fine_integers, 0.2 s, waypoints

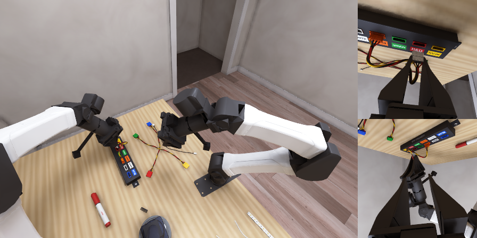R 214 -147 984, 50 62 -61, -84 51 -17, 38. L 379 39 867, 5 -45 -89, 99 13 -1, 20. Camera -90 -37 1444, 60 -31 -74, -47 -88 0
21366,-14672,98396,-11808,19153,3651,3794,37950,3908,86655,18129,20834,-4491,1972

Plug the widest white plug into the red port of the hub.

21377,-14653,98405,-11806,19143,3654,3794,37914,3944,86407,18155,20747,-4392,972
